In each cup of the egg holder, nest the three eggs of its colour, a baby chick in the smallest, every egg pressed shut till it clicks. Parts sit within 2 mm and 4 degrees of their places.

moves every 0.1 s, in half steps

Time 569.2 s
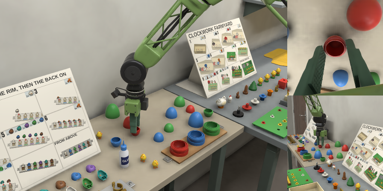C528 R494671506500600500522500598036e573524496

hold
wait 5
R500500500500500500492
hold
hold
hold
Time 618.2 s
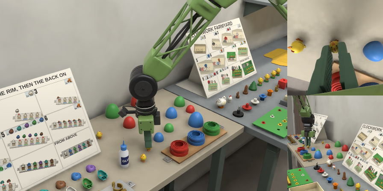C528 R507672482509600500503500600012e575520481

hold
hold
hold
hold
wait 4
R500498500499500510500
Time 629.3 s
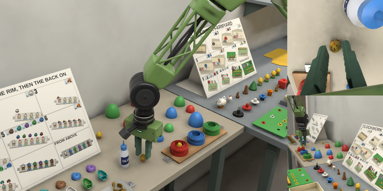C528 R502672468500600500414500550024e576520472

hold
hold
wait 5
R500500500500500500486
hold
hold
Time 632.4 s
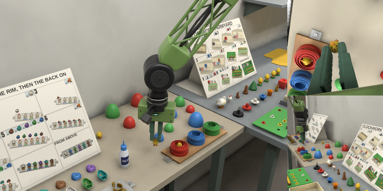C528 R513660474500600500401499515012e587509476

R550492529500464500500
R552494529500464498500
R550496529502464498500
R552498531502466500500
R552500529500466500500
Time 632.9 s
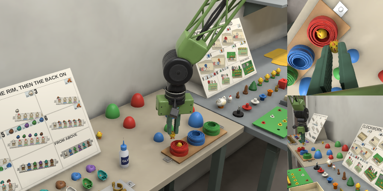C528 R527658482499600501402500481012e595502480

R552500529500464500500
R550500529500464500500
R550498529500464500500
R550500529502464498500
R550502529502466498500
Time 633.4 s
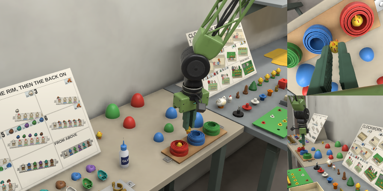C528 R541659490500600501414500448012e602498485

R544500525500472500500
R533498518500478500500
R523500513500484500500
R512502507500490500500
R506510504
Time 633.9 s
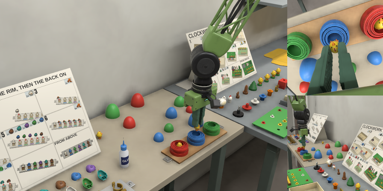C528 R548659494499600500424500435012e606495488

R502520500
R500528500
R500530500
R498526500
R500518500
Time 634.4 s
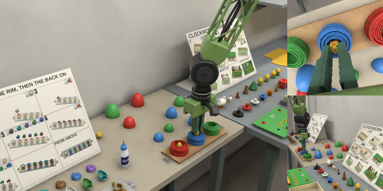C528 R548665494499600500424500435012e600499489

R500512500
R500508500
hold
hold
hold
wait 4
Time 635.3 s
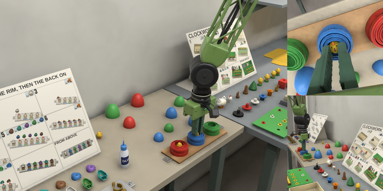C528 R548667494499600500424500435012e599500489

R500500500498500498500
hold
hold
hold
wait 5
R500502500
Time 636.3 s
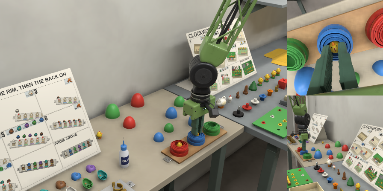C528 R548667494500600500424500435012e599500489

hold
R500502500
R500502500
hold
hold
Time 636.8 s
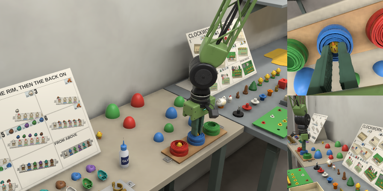C528 R548668494500600500424500435012e598500489

hold
R500500500500500500504
hold
R500498500
R500494500
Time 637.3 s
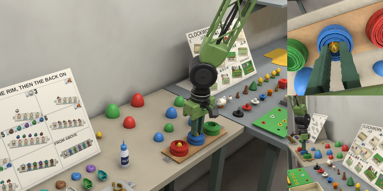C528 R548668494500600500424500435016e598500489

R498488500500502500500
R496486500500506500500
R488486501500512500500
R476490502500520500500
R464494502500526500500
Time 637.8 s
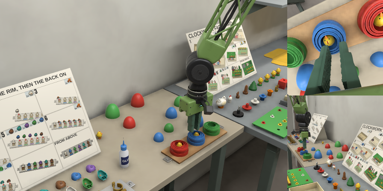C528 R544664494500600500417500445016e600499489

R456496503500532500500
R452494503500536500500
R450496503500538500500
R452498503500538500500
R452500501500536500500
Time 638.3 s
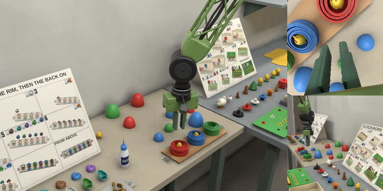C528 R532663495500600500404500473016e595503489

R452498501498536500500
R450498503498538500500
R450498505500538500500
R450500503500536500500
R450500503500536502500
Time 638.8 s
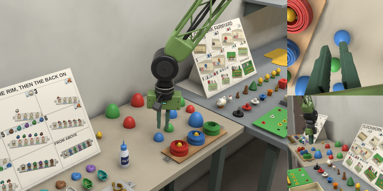C528 R519663496500600499400500508016e589508490

R452500503500538502500
R452500503500538500500
R450500503500536500500
R450500503500536500500
R452500503500538500500
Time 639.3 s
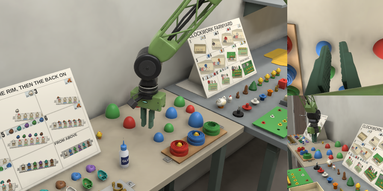C528 R505662497500600499410500543016e582514490

R452502503500538502500
R452500503500536502500
R450500503500536500500
R450502503500536500500
R452500503500536502500
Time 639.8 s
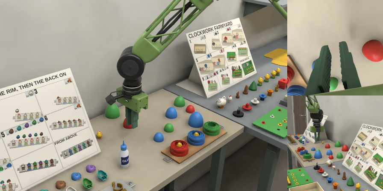C528 R490663498499600499433500574016e576520490

R450502503500538502500
R450502503500538500500
R450500503500536500500
R452500503500536502500
R452502503500538502500
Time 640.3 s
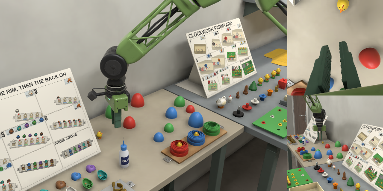C528 R476663498498600500464500593016e569528491

R452502503500538500500
R450504503500536500500
R456502503500532502500
R464502502500528502500
R472502502500520502500
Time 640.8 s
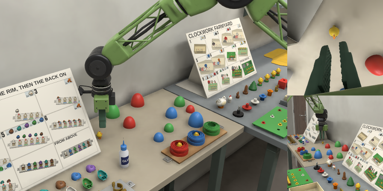C528 R465663499498600500494500600016e562536491

R484504501500512500500
R492504501500506500500
hold
hold
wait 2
R500500500500502500508
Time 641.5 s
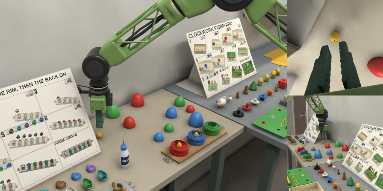C528 R463664499498600500498500600016e561538491

hold
hold
hold
R500504500500496500500
R500514500500492500500
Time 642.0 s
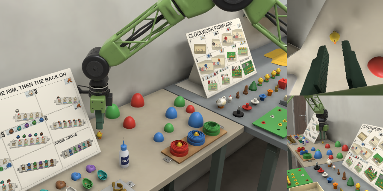C528 R463664499498600500498500600024e561538491

R500524502500492500500
R500530502500492500500
R500526500500494500500
R500522500
R502516500
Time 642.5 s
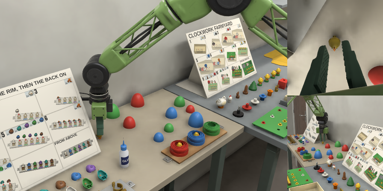C528 R463671499498600500492500600024e558541491

R500510500
R500504500
hold
hold
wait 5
R500500500500500500486
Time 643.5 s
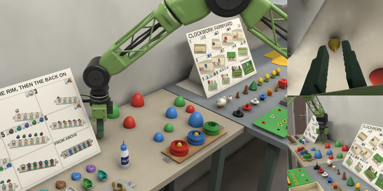C528 R463672499498600500492500600024e558542491

hold
hold
hold
hold
R500498500
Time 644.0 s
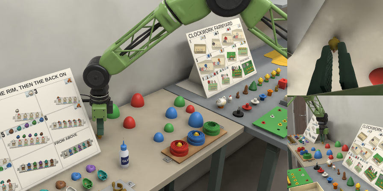C528 R463672499498600500492500600012e558541491

hold
R500498500
hold
hold
hold
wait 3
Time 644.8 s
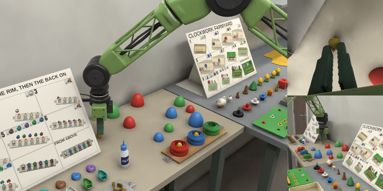C528 R463672499498600500492500600010e558541491

R500500500500500500519
hold
hold
hold
R498502500498500504500
